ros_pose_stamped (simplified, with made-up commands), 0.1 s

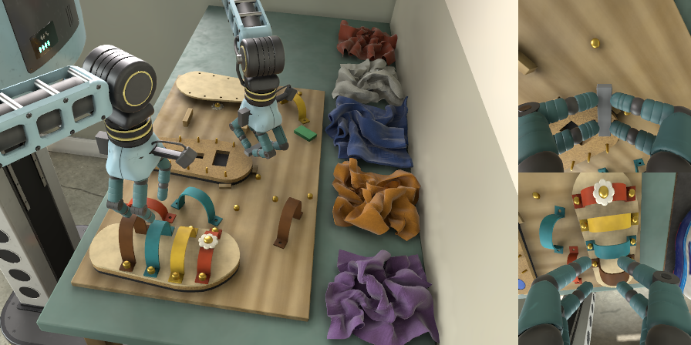R 346 -243 137, 0 0 -100, -11 -99 0, 30, tips 19 -23 131, 19 23 131, -19 24 131, -19 -24 131. L 492 14 42, 1 0 -100, 74 -67 1, 11, tips 19 13 108, 19 -14 108, -19 -13 108, -19 13 108. Base. Camera 569 -697 663, -7 72 -69, 99 14 4
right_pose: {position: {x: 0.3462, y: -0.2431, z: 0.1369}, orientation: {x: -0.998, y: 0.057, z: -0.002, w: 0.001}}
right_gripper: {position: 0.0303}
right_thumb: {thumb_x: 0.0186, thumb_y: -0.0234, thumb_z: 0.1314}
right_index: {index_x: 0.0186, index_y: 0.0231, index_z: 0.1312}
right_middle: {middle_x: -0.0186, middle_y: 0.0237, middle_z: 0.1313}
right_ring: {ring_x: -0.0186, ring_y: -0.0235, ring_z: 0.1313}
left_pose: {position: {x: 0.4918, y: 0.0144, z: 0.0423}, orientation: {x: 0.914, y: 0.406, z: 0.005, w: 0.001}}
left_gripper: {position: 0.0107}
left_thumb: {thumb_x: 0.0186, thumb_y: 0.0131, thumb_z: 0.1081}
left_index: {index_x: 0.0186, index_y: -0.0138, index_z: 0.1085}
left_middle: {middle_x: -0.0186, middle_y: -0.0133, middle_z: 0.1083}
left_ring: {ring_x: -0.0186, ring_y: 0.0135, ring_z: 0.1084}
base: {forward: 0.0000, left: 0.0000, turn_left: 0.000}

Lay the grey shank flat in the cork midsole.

right_pose: {position: {x: 0.3463, y: -0.2432, z: 0.1369}, orientation: {x: -0.998, y: 0.057, z: -0.002, w: 0.001}}
right_index: {index_x: 0.0186, index_y: 0.0230, index_z: 0.1313}
right_ring: {ring_x: -0.0186, ring_y: -0.0234, ring_z: 0.1314}
left_pose: {position: {x: 0.4338, y: 0.0077, z: 0.0446}, orientation: {x: 0.968, y: 0.250, z: 0.001, w: -0.001}}
left_gripper: {position: 0.0000}
left_thumb: {thumb_x: 0.0186, thumb_y: 0.0110, thumb_z: 0.1065}
left_index: {index_x: 0.0186, index_y: -0.0097, index_z: 0.1058}
left_middle: {middle_x: -0.0186, middle_y: -0.0097, middle_z: 0.1059}
left_ring: {ring_x: -0.0186, ring_y: 0.0098, ring_z: 0.1059}
base: {forward: 0.0000, left: 0.0001, turn_left: 0.000}
